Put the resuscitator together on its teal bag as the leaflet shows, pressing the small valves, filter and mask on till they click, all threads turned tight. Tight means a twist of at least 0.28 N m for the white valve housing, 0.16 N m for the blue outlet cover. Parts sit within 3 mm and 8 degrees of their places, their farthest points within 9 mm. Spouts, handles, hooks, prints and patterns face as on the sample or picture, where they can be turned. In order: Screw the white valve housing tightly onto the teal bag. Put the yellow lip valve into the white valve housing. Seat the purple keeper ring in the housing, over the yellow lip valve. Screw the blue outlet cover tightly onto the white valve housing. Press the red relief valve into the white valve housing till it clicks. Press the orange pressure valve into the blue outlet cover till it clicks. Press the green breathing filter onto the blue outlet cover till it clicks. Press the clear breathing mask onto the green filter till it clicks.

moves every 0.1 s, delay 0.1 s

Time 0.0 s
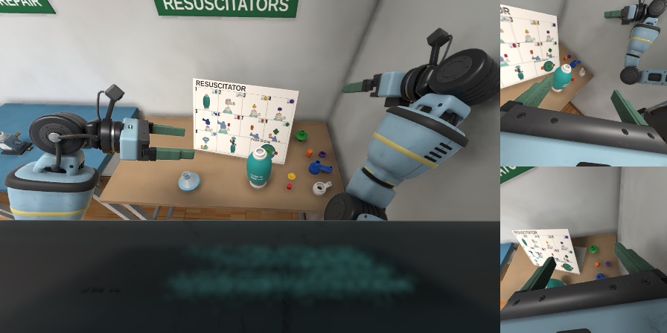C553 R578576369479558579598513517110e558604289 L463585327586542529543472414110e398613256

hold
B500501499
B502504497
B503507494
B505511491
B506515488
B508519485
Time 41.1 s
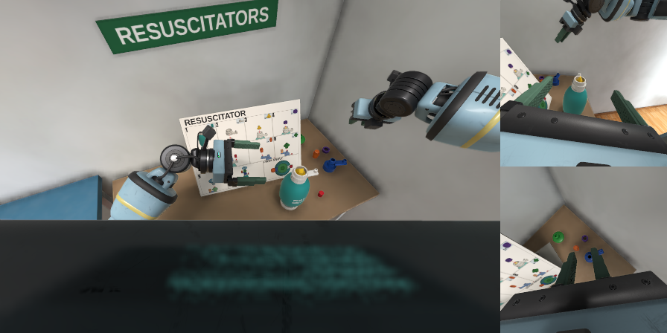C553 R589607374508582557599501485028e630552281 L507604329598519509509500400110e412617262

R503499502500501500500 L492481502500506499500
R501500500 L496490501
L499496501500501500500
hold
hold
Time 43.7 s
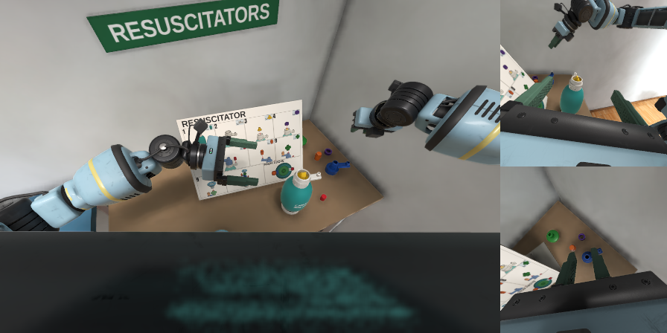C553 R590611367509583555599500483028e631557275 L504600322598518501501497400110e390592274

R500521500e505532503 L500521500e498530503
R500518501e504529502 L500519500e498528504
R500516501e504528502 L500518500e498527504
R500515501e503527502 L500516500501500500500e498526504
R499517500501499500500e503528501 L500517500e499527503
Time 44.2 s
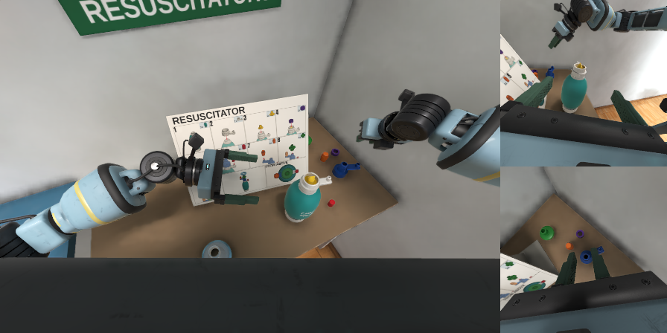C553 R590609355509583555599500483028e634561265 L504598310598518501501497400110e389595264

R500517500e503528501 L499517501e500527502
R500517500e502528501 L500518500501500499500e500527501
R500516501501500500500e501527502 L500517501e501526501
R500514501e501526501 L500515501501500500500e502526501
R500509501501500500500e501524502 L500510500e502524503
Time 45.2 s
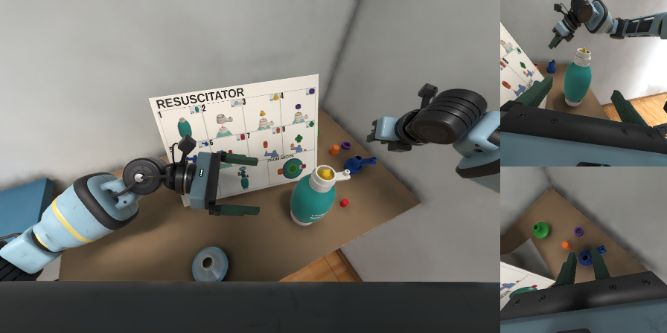C553 R591601347509582557599500484028e635563257 L504590301598518501501500400110e390597257

hold
R499504503500501500500
R499507508499502500527
R500515516498504500500
R501522524497506500500
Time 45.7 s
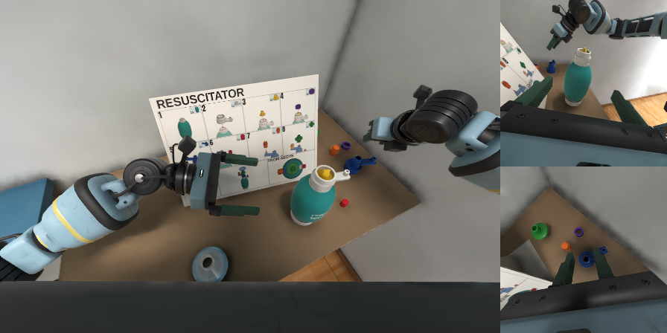C553 R590604351511583555598500481049e633565260 L504590301598518501501500400110e390597257

R500528531496507501500
R500530535496508501500
R500528532497507501500
R499524527497506501500
R500518519498505501500
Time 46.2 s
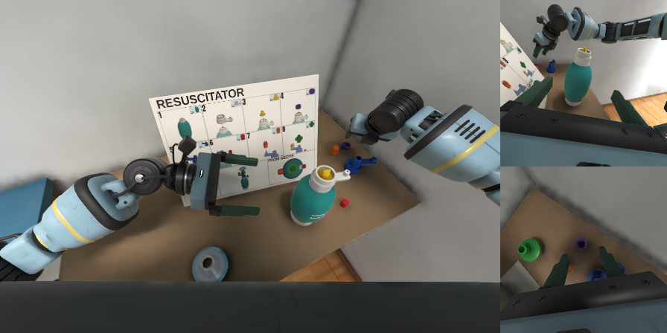C553 R590618366515587548595500469055e622571271 L504590301598518501501500400110e390597257

R500511512
R501505505500501500500
R500501502
hold
hold
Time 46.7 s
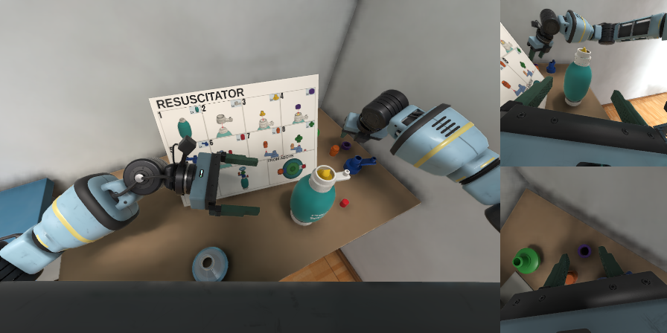C553 R590622370516587546594500466055e616573276 L504590301598518501501500400110e390597257

R500506501
R501512503
R502521506
R503526508
R501523507
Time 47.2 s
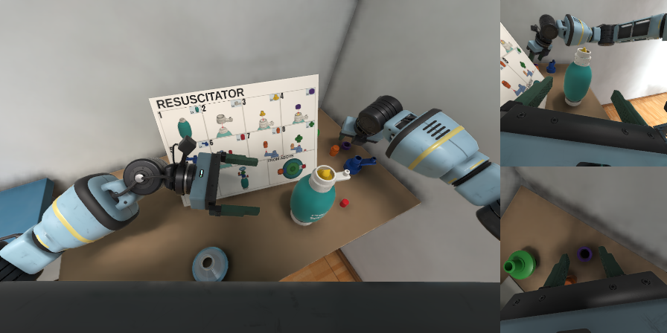C553 R591630373516587546594500466055e613576277 L504590301598518501501500400110e390597257

R501515505
R501507502
R501502500
hold
R500500500500500500476
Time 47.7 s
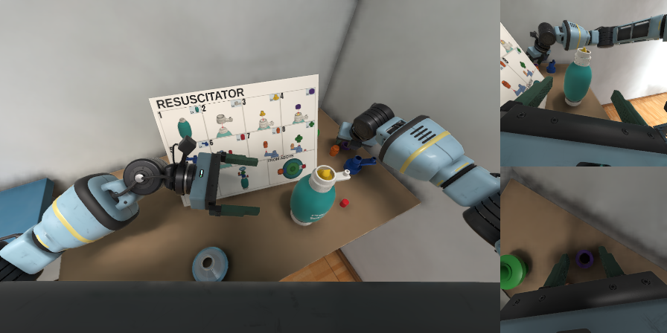C553 R591634374516587546594500466055e611577278 L504590301598518501501500400110e390597257

hold
hold
hold
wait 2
R500494500
R500486500
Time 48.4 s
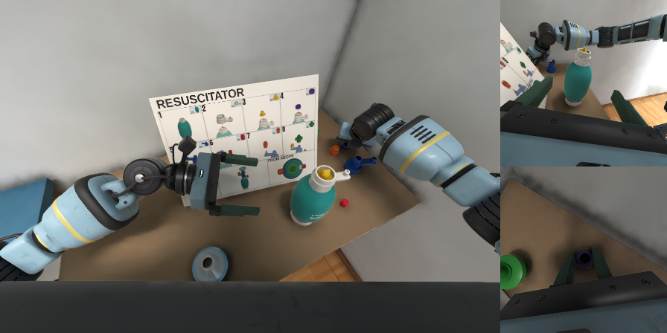C553 R591634374516587546594500466032e611577278 L504590301598518501501500400110e390597257

R498476498500498500500
R496467495500496500500
R492459489500491501500
R489455484500487500500
R487455481500485500500
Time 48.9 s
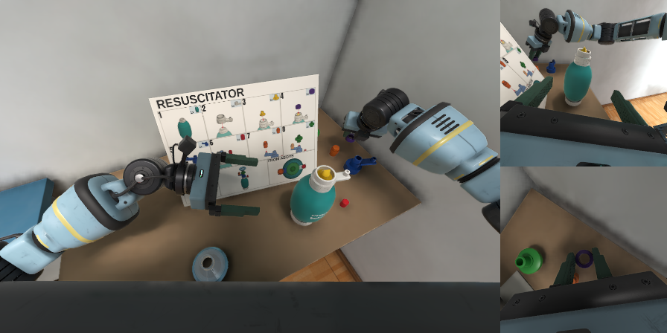C553 R589619372513587547596501472032e616572276 L504590301598518501501500400110e390597257

R486454480500484500500
R486454480500484500500
R485455479499484500500
R484456477499483500500
R482457476500483500500e511482493
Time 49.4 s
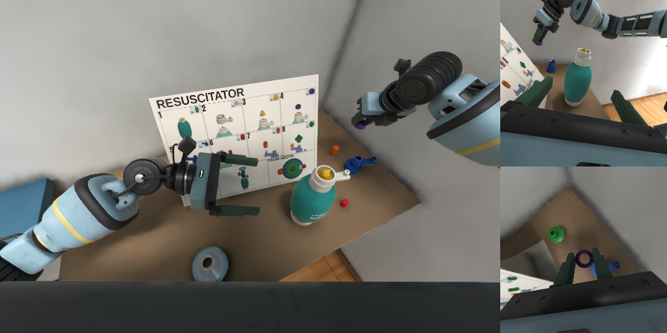C553 R581592359498587549600500504032e626561271 L504590301598518501501500400110e390597257

R481461473500483500500e510483493
R480465470499482500500e508485494
R478473467499482501500
R475480464499483501500
R473490459499483500500
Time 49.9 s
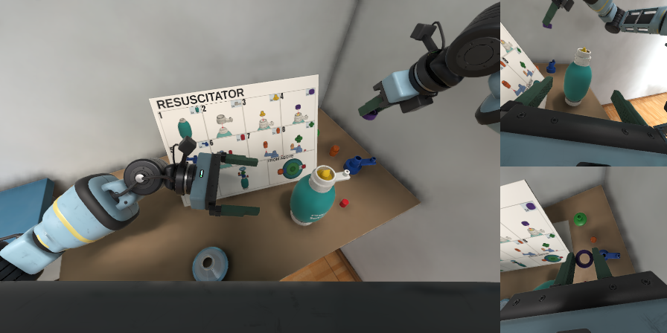C553 R570573343482587546593500536032e631555267 L504591301598518501501500400110e390597257

R471496456500483500500
R471500455500484500500
R471500455499484500500
R471501455499483501500
R472501456499484501500
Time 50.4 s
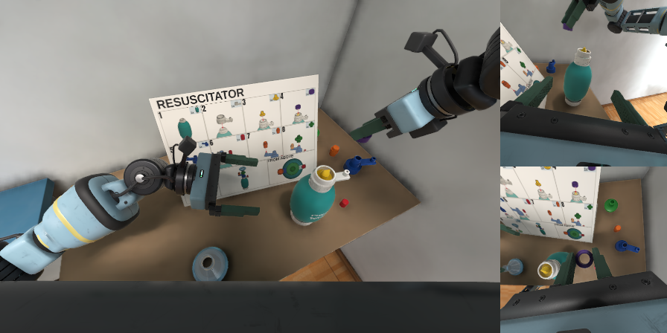C553 R557571322471587540580499560032e633554264 L504591301598518501501500400110e390597257

R476501461499486500500
R480501469499489500500
R486500480500492500500
R492500488500495501500e500497500
R496500494
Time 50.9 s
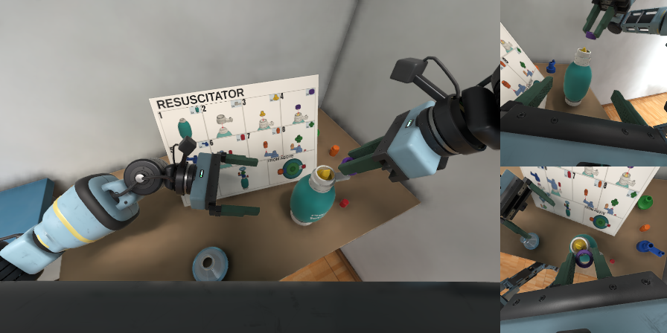C553 R545571302462587532563499578032e633554264 L504591301598518501501500400110e390597257

R499500498499499500500
hold
hold
R497501503
R492503506
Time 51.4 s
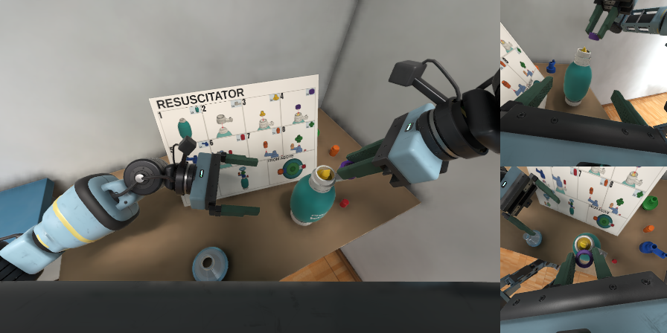C553 R544571301461587530562500579032e633554265 L504591301598518501501500400110e390597257

R487505510
R485508513
R489511510
R494512504
R498512501
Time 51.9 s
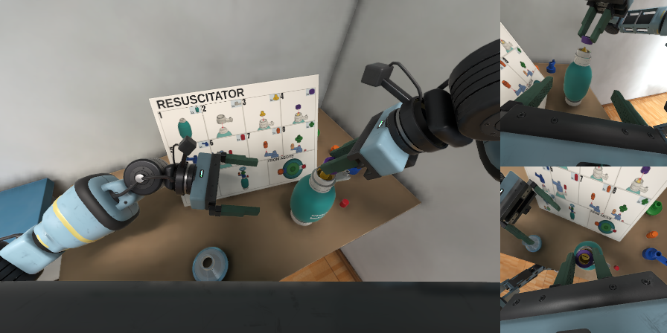C553 R538575306461587530562500579032e628557270 L504591301598518501501500400110e390597257

R500511500
R501510500
R500508500
R500505500
hold
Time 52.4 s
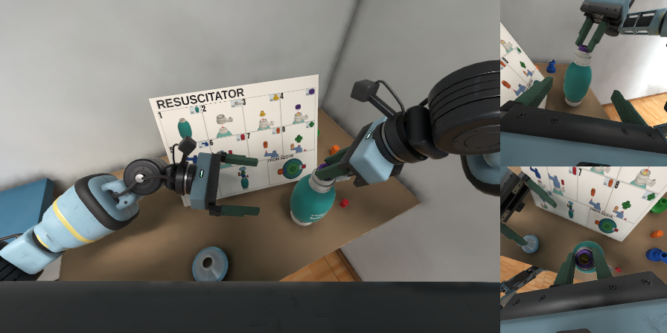C553 R538581306461587530562500579032e628560269 L504591301598518501501500400110e390597257

hold
R500501500500500500511
hold
hold
hold
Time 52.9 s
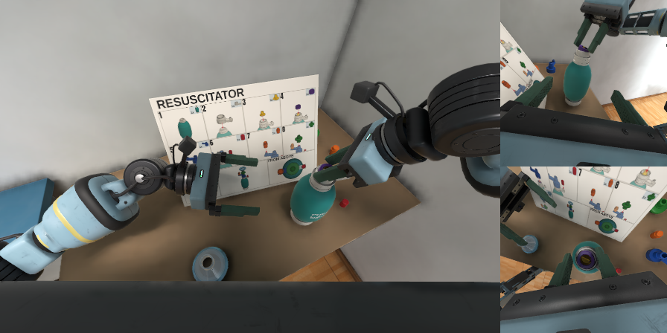C553 R538581306461587531562500579043e628560269 L504591301598518501501500400110e390597257

R500498499 L503500500
R501493499 L507500500500499500500
R503486499 L515500500500498500500
R506481500499501500500 L524500500500497500500
R513483506497503499503 L529504501500495500500
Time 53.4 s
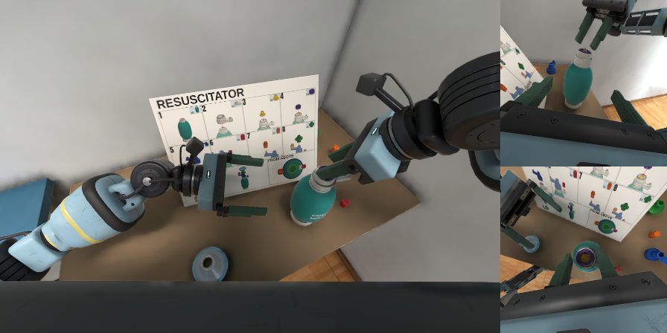C553 R539575306462587530562500578043e629558269 L511591301598518504504500400110e394598260

R523489517495506499500 L527512501500494500500
R531495525493509498500 L519520501500495500500
R536498531491511497500 L510525500500496500500
R537501533491512496500 L503522500500497500500
R538502534491512496500 L500516501499498500500
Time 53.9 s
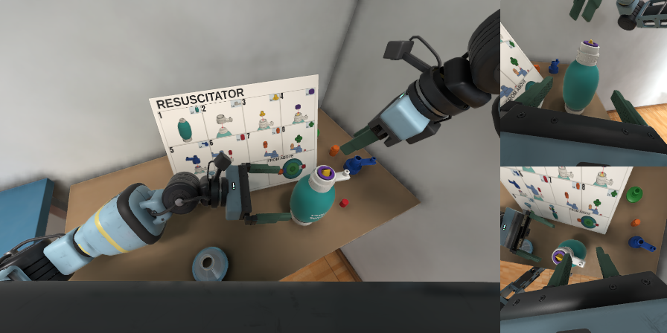C553 R553572318469592524573507568046e630555268 L520600302598518512512500401110e400602259

R538505533492512496500 L500508501
R537512531492513495500 L500504500500499500500
R533523528491514494500e495501506
R528532524492514494500e495503506
R525539521493513494500
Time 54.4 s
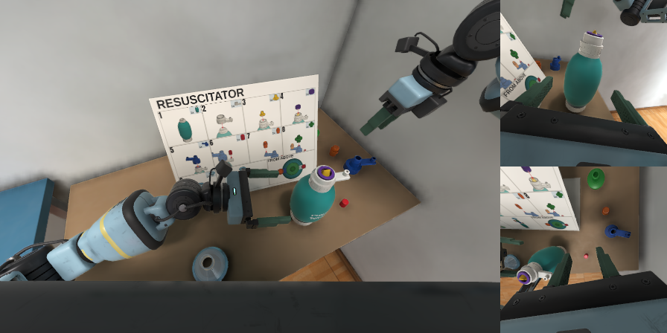C553 R573580335482597514588510547046e628554270 L520603302597518514514500401110e400604257

R522543518493513494500
R520544516494513494500
R519545515494512494500
R517540514495511495500
R514534512497510495500
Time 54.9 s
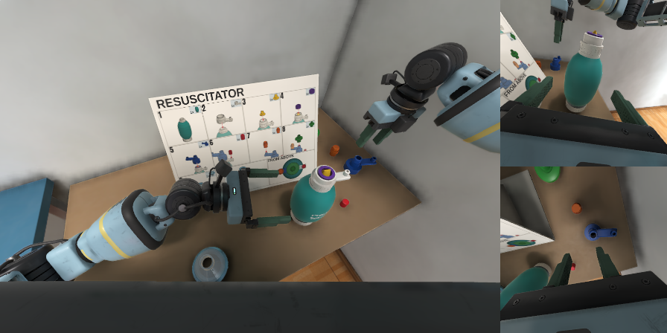C553 R584603344494600504597505524046e624559274 L520603302597518514514500401110e400604257

R511525508498507496500
R506517505498504498500
R504508503499503499500
R501503501
hold
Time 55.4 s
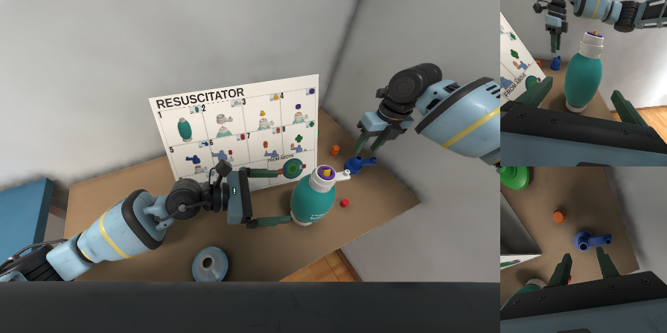C553 R589613347499600500599501513046e620563277 L520603302597518514514500401110e400604257

hold
R500500500
hold
R500503500
R500508500
R499515500
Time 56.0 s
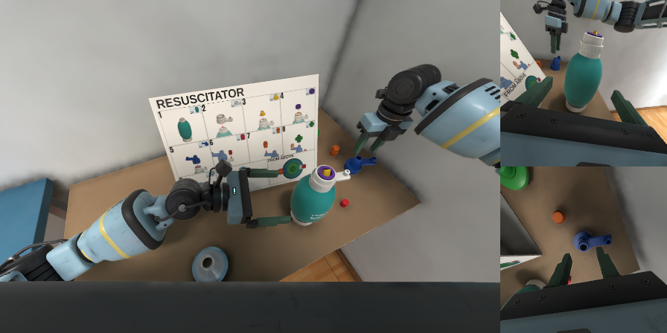C553 R588614348499600500599501514046e620563277 L520603302597518514514500401110e400604257

R499521500
R500522500
R501520500
R500515500
R500510500
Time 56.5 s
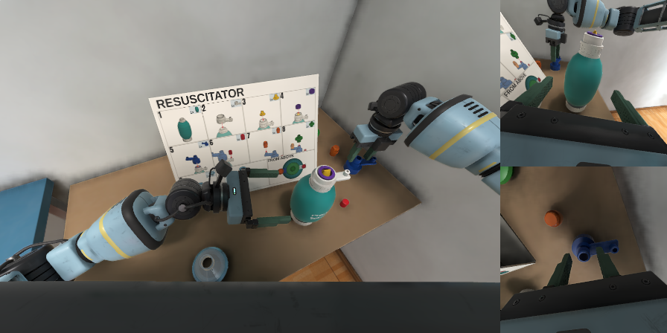C553 R588625347499600500599501514046e618568276 L520603302597518514514499401110e400604257

R500505500
hold
hold
R500499500500500500469
hold
R500500500
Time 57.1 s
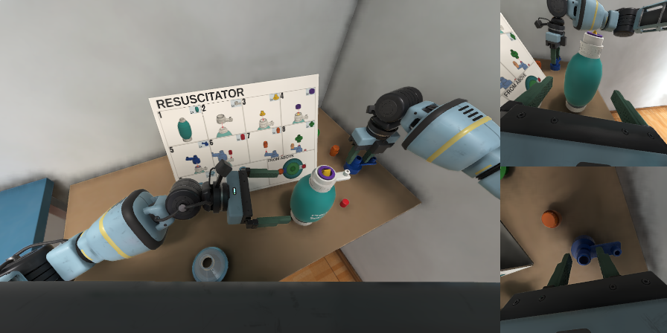C553 R588627347499600500599501514036e618569276 L520603302597518514514500401110e400604257

hold
hold
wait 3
R500494500500500500506 L504501500
R499485500e503491500 L509502501
R496473500500501500500 L517503502
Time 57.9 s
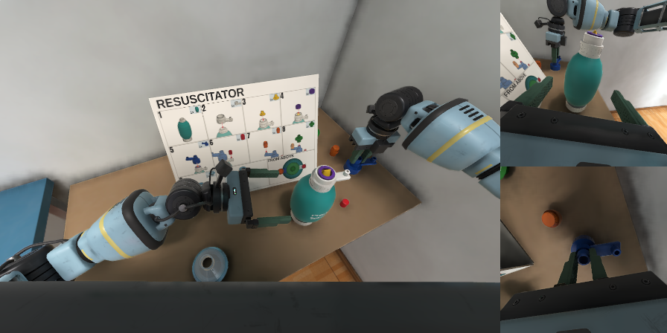C553 R588626347499600500599501514022e619568276 L520603302597518514514499401110e401604257

R491464500500502500500 L524505502
R484456500500504500500 L528506503
R478451500500506500500 L529505504
R475451500500506500500 L529505504
R473452500500506500500e489476515 L527505503e524502508
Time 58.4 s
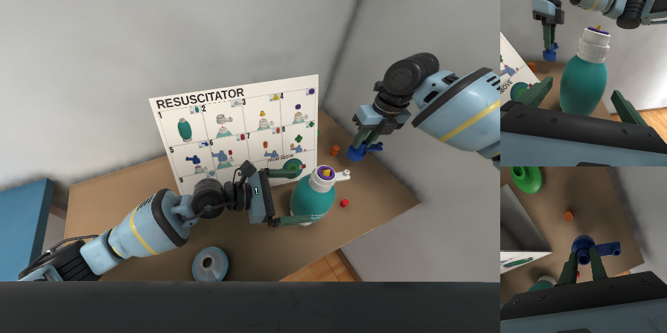C553 R582605347499600501600501508023e618561279 L533606304597518513514500401110e413608261

R472452500499507500500e489470514 L520504502
R472452499499507500500e488464514 L512502502500500500496
R470454496500507500500e489460511 L506501501
R468455493500508500500e489457508 L502500500500500500496
R465461487500508500500e488459506
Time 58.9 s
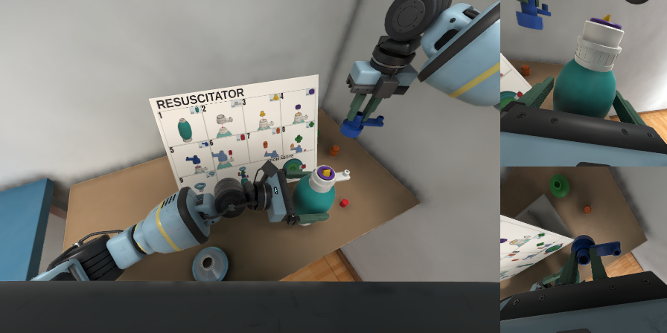C553 R564577346499600501600501493023e610539287 L543608305597518513514499401104e421609264

R462468481500508500500e488465505 L499500500500500500496
R461479473500508500500e491475502
R462491465499508500500e494487501 L500501500500500500496
R467495459500508501500e498493500
R473500453499507501500e502497498 L500500499500500500496
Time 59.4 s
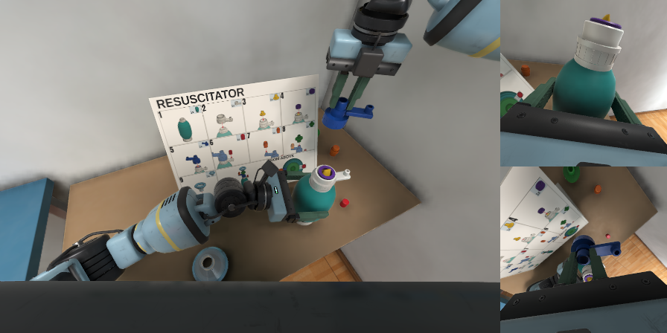C553 R546564334500600501598501480023e606527288 L542608305597518513514500401096e421609264

R482500449499507500500
R489500447499507500500 L500500500500500500496
R494500452500507500500
R497500459500506500500 L500500500500500500496
R498500471499504501500e506497495
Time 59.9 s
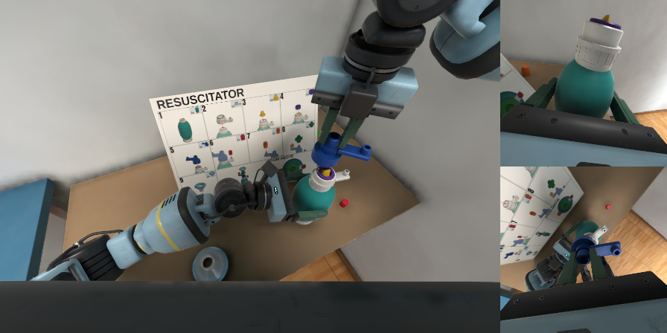C553 R537564307500600501594501467023e610526286 L542608305597518513514500401091e421609264

R499500483e504496496 L500500499500500500496
R500500492
R500500498500500500500 L500501500499500500496
L500501500
L500501499500500500496
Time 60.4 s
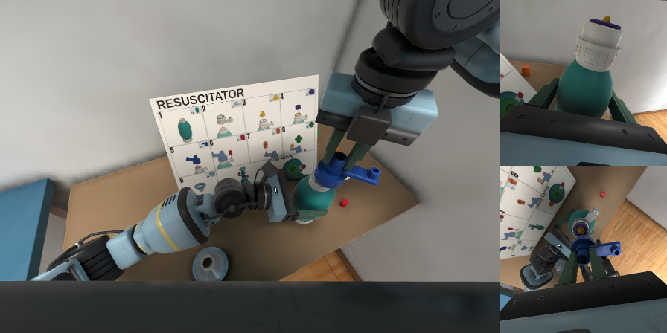C553 R536565298499600500593501463023e612525284 L542608305597518514514500401085e421609264

hold
R500500501500500500492 L501501500499500501496
R502502505
R504504510500499500500 L500501499500500500496
R505507516500498500500
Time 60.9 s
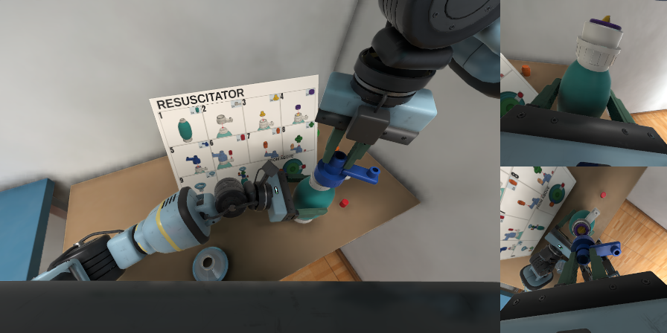C553 R537565299499600500593501463022e612525285 L542608305597518514514500401080e421609264

R506510518500497500500 L500501500499501500496
R504512512
R502514504 L500501499500500500496
R500513501
R500512500 L501501500500500500496
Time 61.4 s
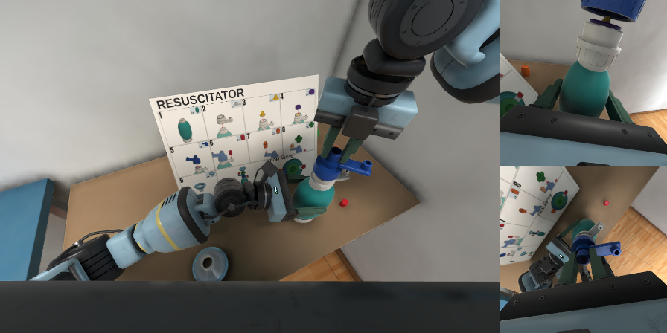C553 R539571305499600500594501466022e613530285 L542608305597518513514500401074e421609264

R500511500
R499511500501504500500 L501501499500500500496
R499506500501523501500e500497499
R500504500500540500500 L501501499
R500504501500531500500 L501501499500500501496
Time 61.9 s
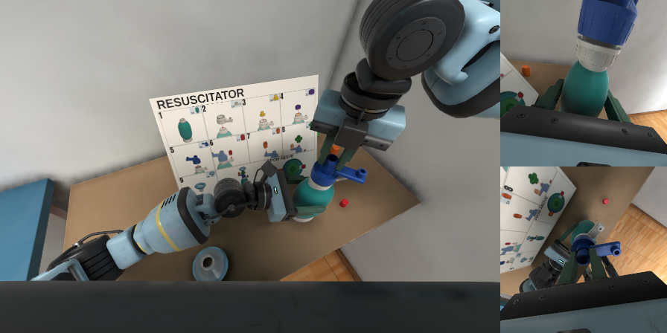C553 R539575305499600501588501453022e613531285 L542608306597518514514500401070e421609264

hold
hold
L501501499500501500496
hold
L501501499500500500496
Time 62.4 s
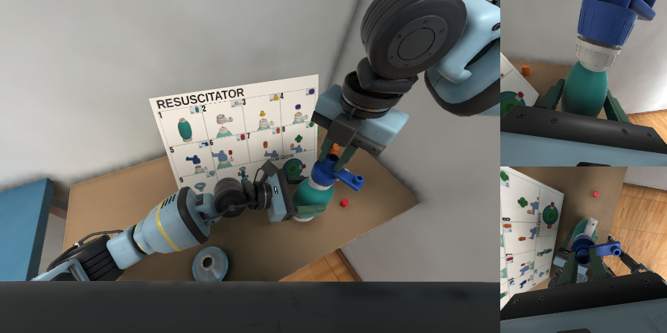C553 R539575305499600501573501431022e613530285 L542607305597518513514499401068e421609264

hold
L501501499500500500496
R499504500500502500500
R499504500500508500500 L501501499500500500506
R499504500500517500500
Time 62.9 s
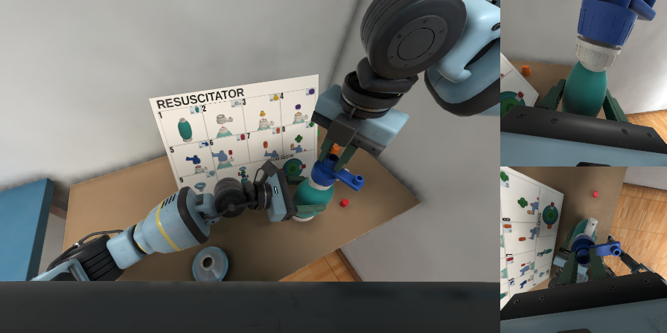C553 R539575305500600501571501429022e613530285 L542607305597518514514500401065e421609264

R500504500500533500500
R500504500500547500500e502495498 L501501499500501500506
R500504501500554500500e501493498
R499504501500555500500e499494499 L501501499500500500500
R499504501500555500500e501497499
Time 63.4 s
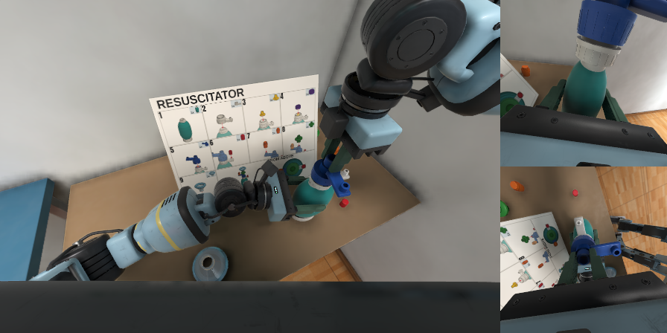C553 R539575305499600501514501401022e613528284 L542608306598518513513499401063e421609264

R499503500500555500500e501497499
R499503500500555500500 L501501499
R499503501500556500500e501493498
R499503501500556501500
R500503500500555501500
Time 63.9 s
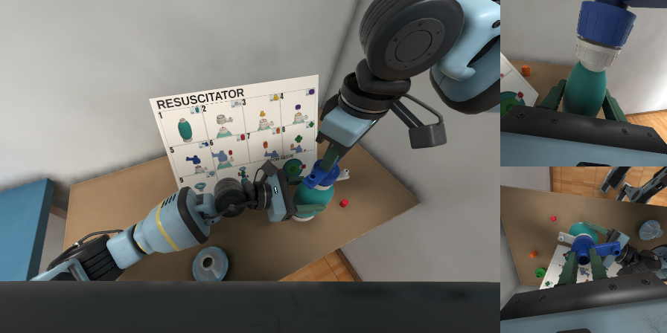C553 R539575305500600501422500437022e613525283 L542607306597518514514499401063e421609264

R500503500500555500500e500494498
R499503501500555500500
R499503501500556500500
R499503501500556501500e500491497
R500502501500555501500
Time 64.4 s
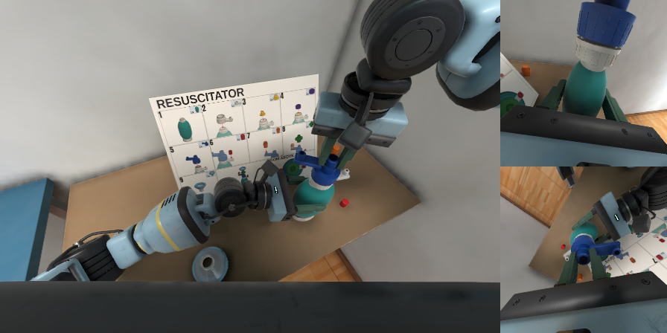C553 R539575305500600500410500544022e613520282 L542607305597518513514499401063e421609264

R500502500500555500500
R499502501500555500500
R499502501500552500514e499493498
R500502501500533501500
R500502500500512501500
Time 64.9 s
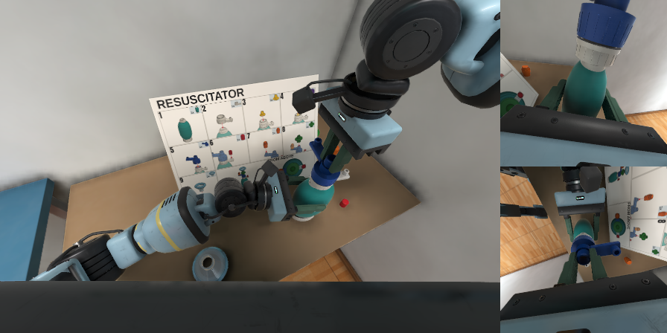C553 R538575305499600500485500599035e612516281 L542607306597518514514499401063e421609264

hold
R500502501500497500500 L500501498
R500502502501479500500
R500502502501459500500
R500502501500450500500e501506502
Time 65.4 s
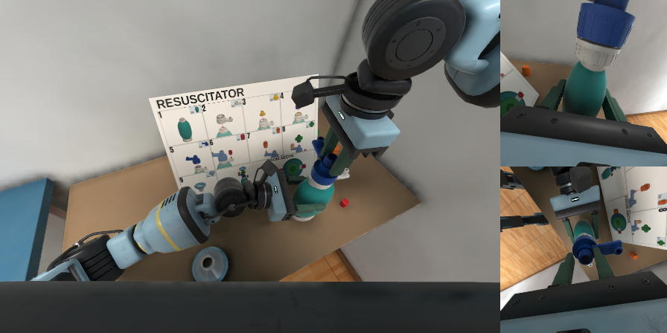C553 R539575305499600501477499597036e613517281 L542607306598517514514499401063e421609264

R500502501500448500500
R499502501500448500500
R500502500500448500500e500506502
R500500500500448500500
R500500500500448500500 L500501500499500500506
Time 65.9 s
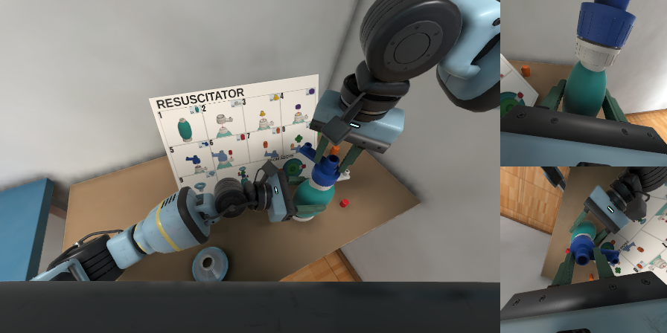C553 R539575305499600501407499538036e613521282 L542607305597518513514500401063e421609264

R500500500500449500500
R500500500500449500500e501505501
R500500500500449500500
R500500500500449500500
R500500500500448500500e499506502
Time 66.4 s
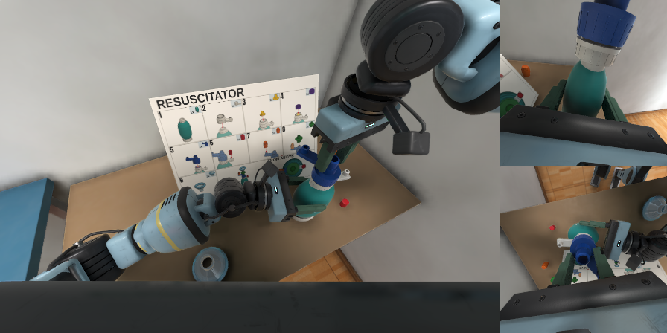C553 R539575305499600501417500445036e613524283 L542607305597518513514500401062e421609264

R500500500500448500500
R500500500500449500500
R500501500500449500500e498505502
R500501501500449500500
R500500500500448500500
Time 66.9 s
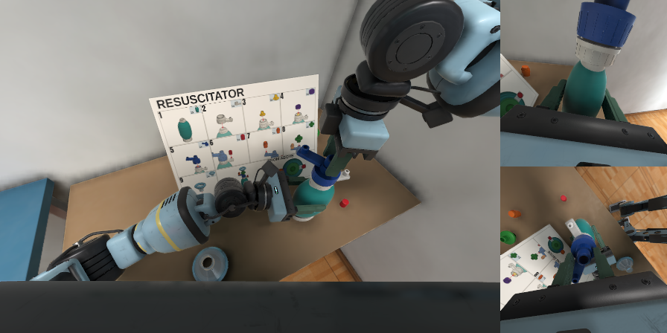C553 R539575305499600501498501400036e613528284 L542607305597518513514500401062e421609264

R500500500500448500500e498504502
R500500500500449500500
R500500500500449500500
R500501500500449500500e500505501
R500500501500449500500
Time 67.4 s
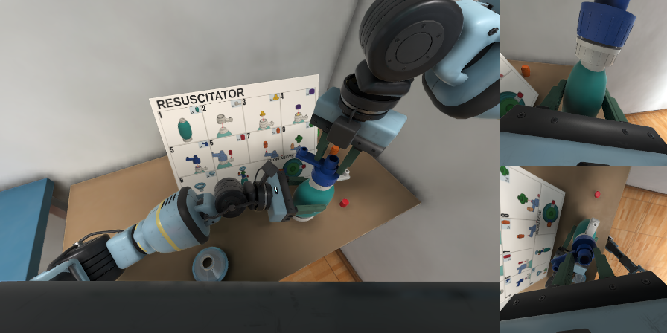C553 R539575305499600500587501450036e613532285 L542607305597518513514500401062e421609264

R500500500500448500500
R500501500500448500500e500505501
R500500500500452500500
R500500500500470500500
hold
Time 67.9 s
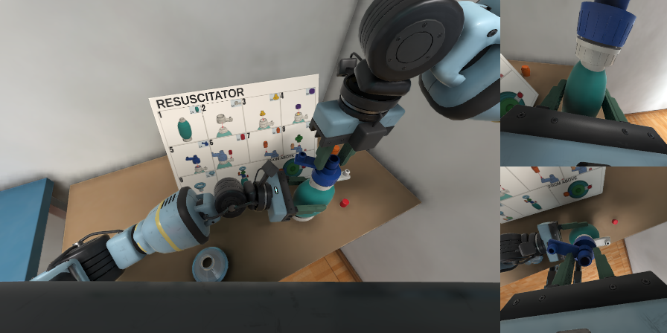C553 R538575305499600501595500533036e613534285 L542607305597518513514500401062e421609264

hold
R500500500500500500479
hold
hold
hold
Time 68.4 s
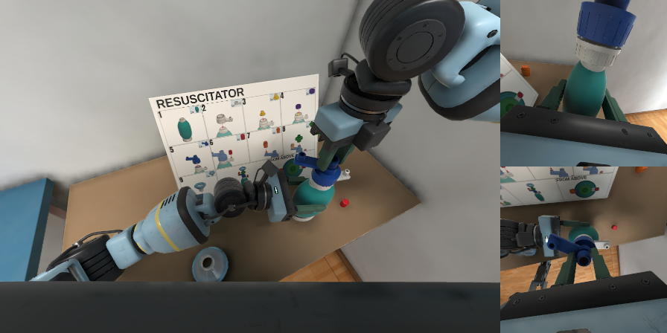C553 R539575305499600501591500542028e613534285 L542607305597518513514500401062e421609264

R500501500499502500500
R500502500499508500500
R500503500500517501500e502497498
R500503500500532501500
R500503500500545500500
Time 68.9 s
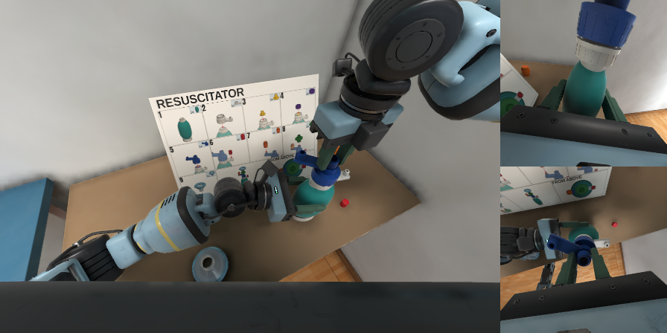C553 R539575305499600501596500530028e613533285 L542607305597518513513500401062e421609264

R499503500500551500500
R499502500500552500500e501496499
R499502500500552501500
R499502500500552501500e502494498 L501501500
R499502500500553501500
